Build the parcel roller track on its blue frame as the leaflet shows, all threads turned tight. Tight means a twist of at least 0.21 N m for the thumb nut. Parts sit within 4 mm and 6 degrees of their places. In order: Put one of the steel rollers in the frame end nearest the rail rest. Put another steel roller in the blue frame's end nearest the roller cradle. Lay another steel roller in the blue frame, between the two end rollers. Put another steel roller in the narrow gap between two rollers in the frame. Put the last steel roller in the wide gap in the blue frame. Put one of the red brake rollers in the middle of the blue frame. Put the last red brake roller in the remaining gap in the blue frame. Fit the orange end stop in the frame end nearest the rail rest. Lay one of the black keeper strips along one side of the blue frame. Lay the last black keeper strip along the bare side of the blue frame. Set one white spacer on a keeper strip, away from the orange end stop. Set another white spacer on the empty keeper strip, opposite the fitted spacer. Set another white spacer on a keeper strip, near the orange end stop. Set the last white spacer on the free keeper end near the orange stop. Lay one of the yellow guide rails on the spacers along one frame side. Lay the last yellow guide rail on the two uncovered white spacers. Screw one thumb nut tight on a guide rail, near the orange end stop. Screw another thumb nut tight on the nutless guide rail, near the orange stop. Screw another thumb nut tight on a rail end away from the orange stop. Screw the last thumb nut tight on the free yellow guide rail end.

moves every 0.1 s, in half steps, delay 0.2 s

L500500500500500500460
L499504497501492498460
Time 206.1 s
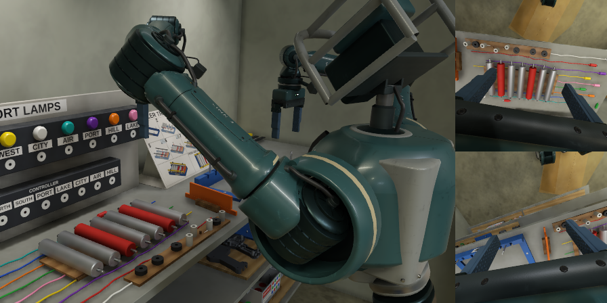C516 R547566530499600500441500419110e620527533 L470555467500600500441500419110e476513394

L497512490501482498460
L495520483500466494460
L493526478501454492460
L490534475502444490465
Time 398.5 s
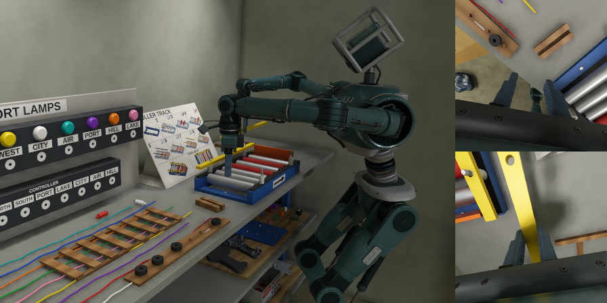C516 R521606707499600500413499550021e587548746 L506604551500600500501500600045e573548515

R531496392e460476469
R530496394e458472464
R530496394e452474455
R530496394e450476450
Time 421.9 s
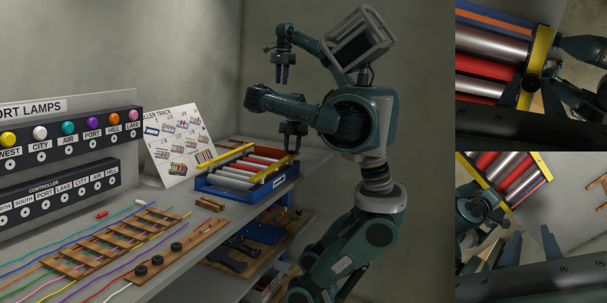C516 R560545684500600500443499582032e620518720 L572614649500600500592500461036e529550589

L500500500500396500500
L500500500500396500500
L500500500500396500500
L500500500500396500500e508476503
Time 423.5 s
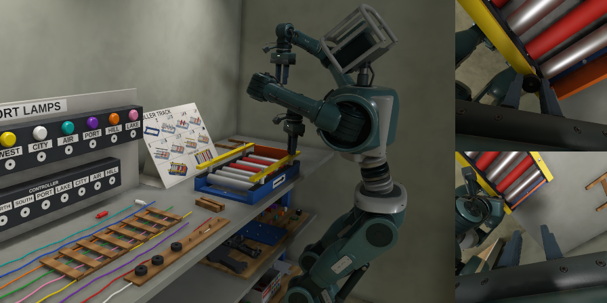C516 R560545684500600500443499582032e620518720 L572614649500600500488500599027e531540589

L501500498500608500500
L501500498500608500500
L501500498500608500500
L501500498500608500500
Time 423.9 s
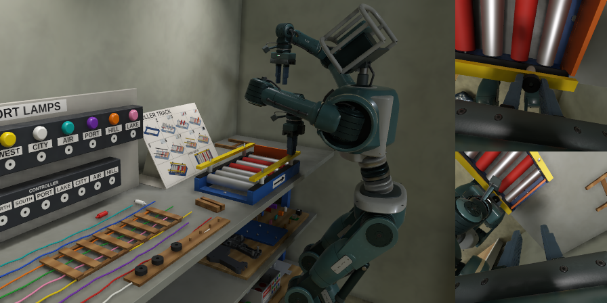C516 R560545684500600500443499582032e620518720 L572614650500600500563500578027e530544589

L501502498500606500500
L501502498500606500500
L501502498500608500500
L501502498500608500500
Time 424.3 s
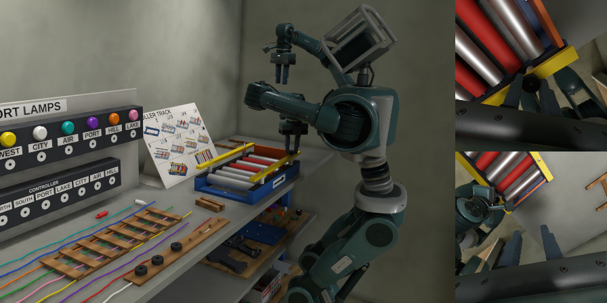C516 R560545684499600500443499582032e620518720 L572614650500600500599500511027e529548589

L499502497500608500500
L499502497500608500500
L499502497500608500500
L499502497500606500500
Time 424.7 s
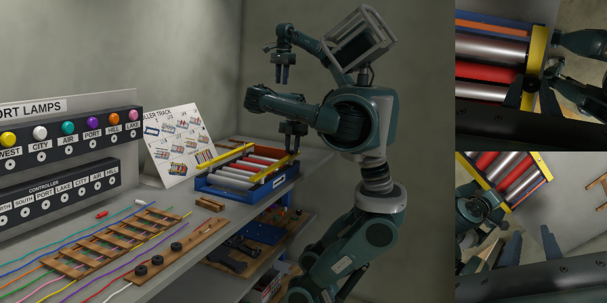C516 R560545684499600500443499582032e620518720 L572614650500600500577500436027e529551589

L499502497500606500500
L499502497500608500500
L499502497500608500500
L499502497500606500500
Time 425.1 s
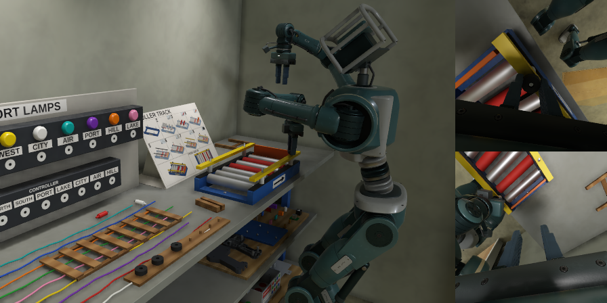C516 R560545684499600500443499582032e620518720 L572614650500600500509500400027e528553589

L499502497500606500500
L499502497500606500500
L499502497500608500500
L501502498500608500500
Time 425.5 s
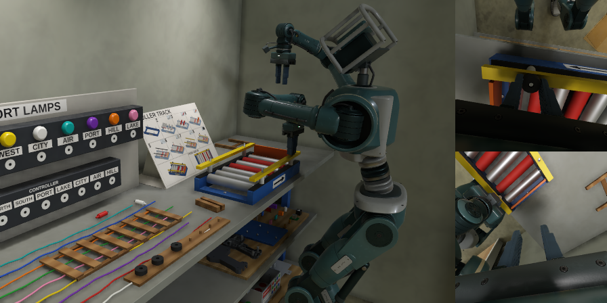C516 R560545684499600500443499582032e620518720 L572614650499600500436500423027e528555589

L501502498498608499500
L501502498498608499500
L501502498498608499500
L501502498498584499500
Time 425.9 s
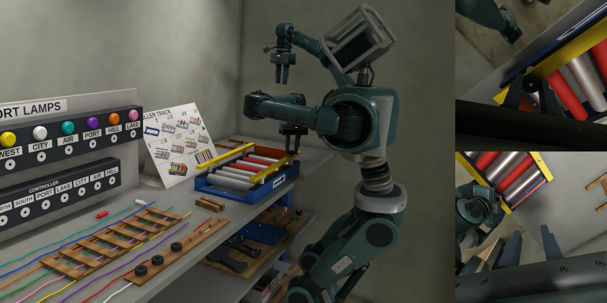C516 R560545684500600500443499582032e620518720 L572614650500600500400500493027e528556589

L501502498498542499500
hold
hold
L501502498498498499510
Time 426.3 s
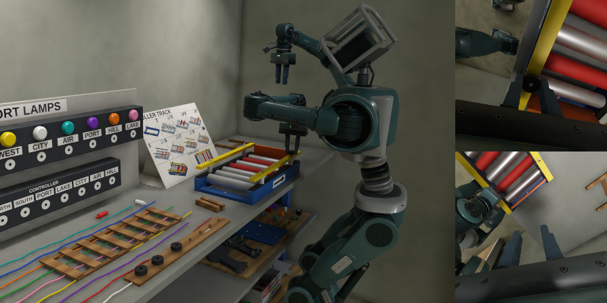C516 R560545684500600500443499582032e620518720 L572614650499600500408499540027e528557589

L501502498498488499509
L500500500500452500500
L499500502500416500500
L500500500500398500500
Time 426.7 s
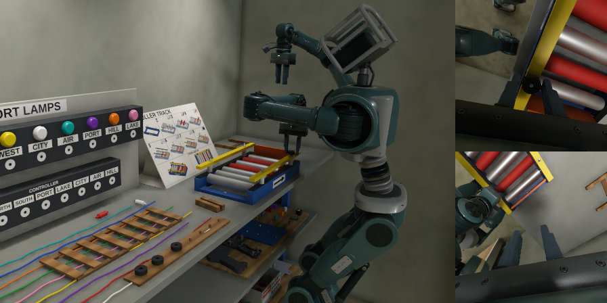C516 R560545684500600500443499582032e620518720 L572614649500600500405500533036e528557589

L500500500500394500500
L500498500500396500500
L500500500500396500500
L500500500500394500500e502486501
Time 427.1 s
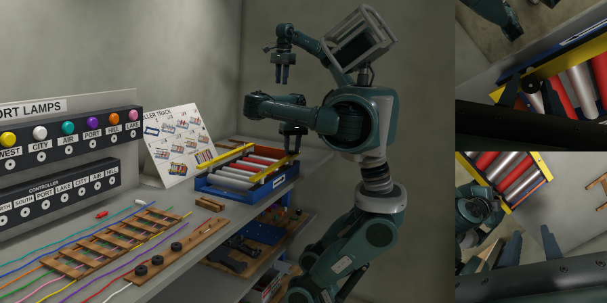C516 R560545684500600500443499582032e620518720 L572614649500600500408500460036e528556589

L500500500500394500500
L500500500500394500500
L500500500500394500500
L500500500500396500500
